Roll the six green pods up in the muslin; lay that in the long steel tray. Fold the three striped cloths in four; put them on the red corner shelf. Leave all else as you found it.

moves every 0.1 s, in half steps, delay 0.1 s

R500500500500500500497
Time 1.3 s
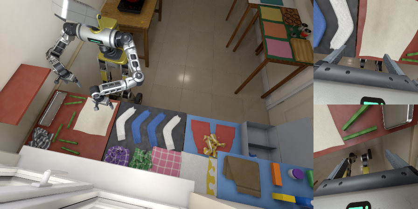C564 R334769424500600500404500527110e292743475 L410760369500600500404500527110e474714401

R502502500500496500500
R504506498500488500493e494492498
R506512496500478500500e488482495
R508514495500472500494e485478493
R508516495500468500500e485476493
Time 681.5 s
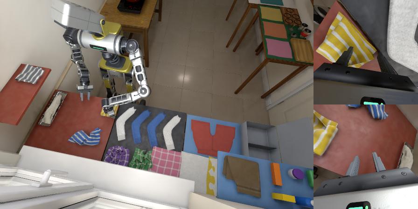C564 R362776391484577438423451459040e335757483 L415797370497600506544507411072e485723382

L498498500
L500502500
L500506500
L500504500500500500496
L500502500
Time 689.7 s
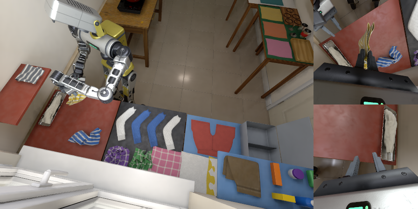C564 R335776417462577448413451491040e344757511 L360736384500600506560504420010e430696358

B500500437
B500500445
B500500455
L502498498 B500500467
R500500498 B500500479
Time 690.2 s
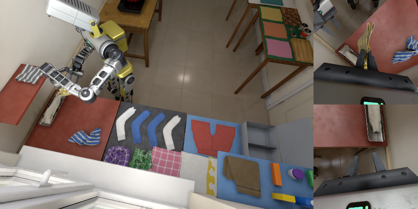C564 R326776435452577457413451509040e355757526 L343736397501600505542504409010e404696358

hold
R502500498 L502500498
hold
R500500500
hold
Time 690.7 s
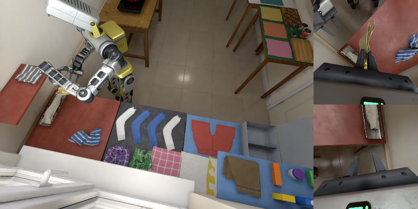C564 R326776437451577459414451511040e358757528 L342736398501600505540504408010e401696358

hold
hold
hold
hold
hold
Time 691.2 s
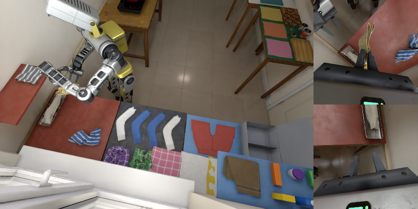C564 R325776437451577459414451511040e358757528 L342736399501600505540504408010e401696358

hold
hold
hold
hold
hold
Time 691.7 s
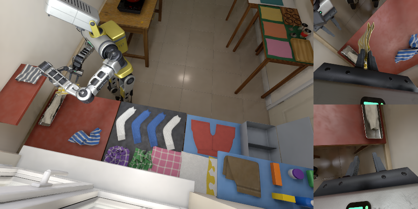C564 R325776437451577459414451511040e358757528 L342736399501600505540504408010e401696358

hold
hold
hold
hold
hold
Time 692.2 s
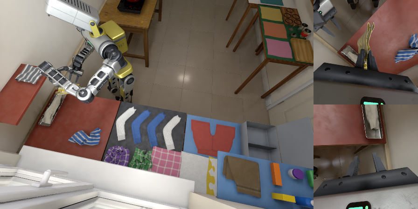C564 R325776437451577459414451511040e358757528 L342736399501600505540504408010e401696358

hold
hold
L501488490498492504500e509480491
L503474480499484508500e519468485
L504460470497476510500e529466480
L503452462495470512500
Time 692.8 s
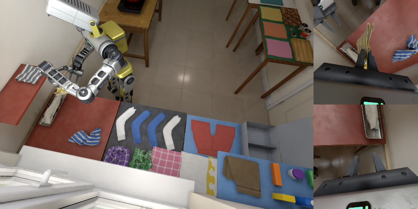C564 R325776437451577459414451511040e358757528 L342732396497600504547505412010e403693356

L503448460495468514500
L505448460495468514500
L505448458495468514500
L505448458495468514500
L505448458495468514500
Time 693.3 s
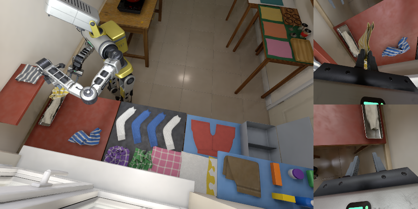C564 R325776437451577459414451511040e358757528 L343717384483598496571510430010e411686351

L505448460495468514500
L505448460495468514500
L503448460495468514500
L499450460495466514500
L493450464495468514500e512464501
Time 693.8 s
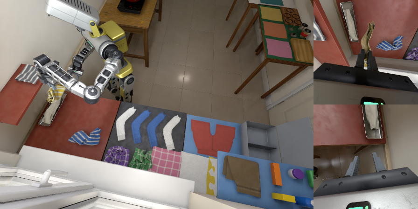C564 R325776437451577459414451511040e358757528 L344703373472595485587519455010e418680349

L486456475499470516500e512458503
L479462482502472522500e512472501
L473466488502474524500
L469468490504476526500
L466468495504476526500
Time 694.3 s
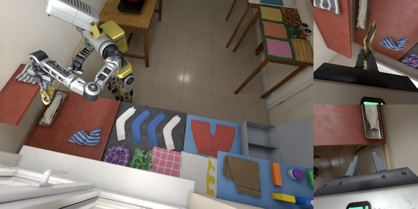C564 R325776437451577459414451511040e358757528 L339692367460588476591536480010e420672350

L464470495504474526500
L462468495504474526500
L462468495504476524500
L464472495504476524500
L462474495502474526500
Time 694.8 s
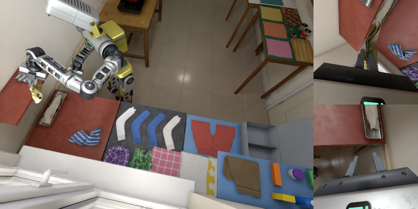C564 R325776437451577459414451511040e358757528 L329683365447578468582557503010e416670351

L460476495502476526500
L455480493504480522500
L445484494503484518500
L437488495501490516500
L433494495501494514500
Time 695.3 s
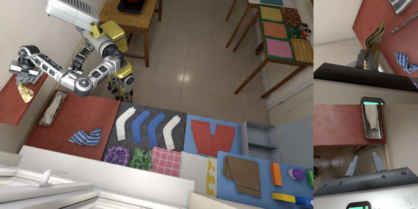C564 R325776437451577459414451511040e358757528 L316677364439568459566572520009e409669355

L435498493501494514500
L435500493501494514500
L433500493503494512500
L433498493503494512500
L435498493501492514500
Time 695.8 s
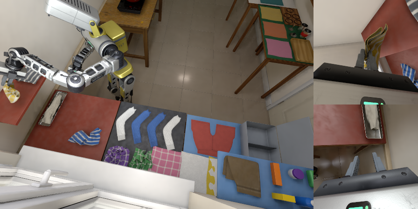C564 R325776437451577459414451511040e358757528 L297677361434561456556579526009e397671362

L435500493501492514500
L437500493501494514500
L450500496501496510500
L466500497500498506500
L484498499
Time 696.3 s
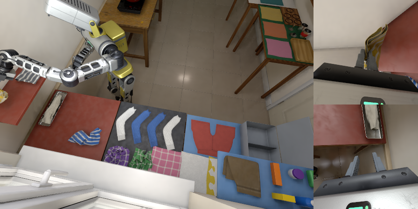C564 R325776437451577459414451511040e358757528 L281677360430554453545584530009e387672371

L496500500500500502500
hold
hold
hold
hold
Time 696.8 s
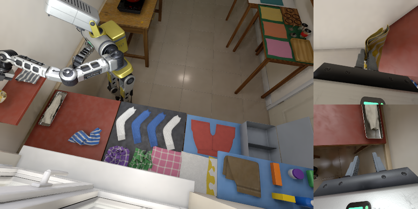C564 R325776437451577459414451511040e358757528 L280677360430553453544585530009e385672373

hold
hold
hold
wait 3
L494506496
L485512493
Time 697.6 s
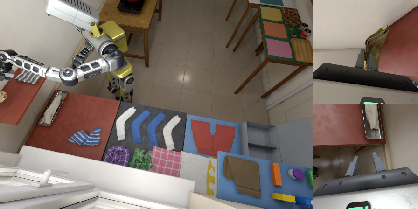C564 R325776437451577459414451511040e358757528 L280677360430553453544585530009e385672373

L477522492
L475526490
L486532499
L501534512
L513530519
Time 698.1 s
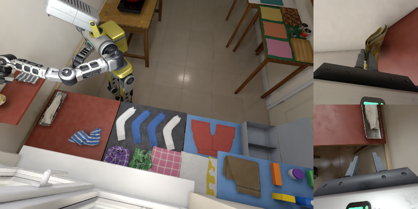C564 R325776437451577459414451511040e358757528 L275684358430553453544585530009e382675376

L522526522
L524526524
L522526522500500498500
L520528523502500496500
L522530522504500496500
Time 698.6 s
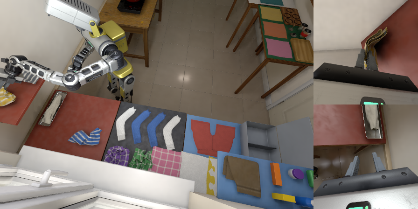C564 R325776437451577459414451511040e358757528 L281691365430554453545584530009e386679370

L522530522504500496500
L522530522504500494500
L522532522504500494500
L520532521504500494500
L519532519504500494500e506504494
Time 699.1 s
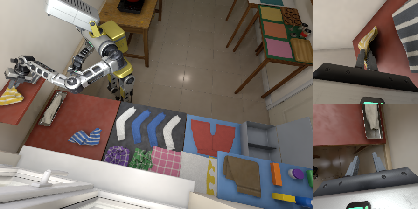C564 R325776437451577459414451511040e358757528 L287700371433558455548581532009e388683368

L522532520506500494500
L524532522505500492500
L522530522507500489500
L517522519505500492500
L513514513504500494500
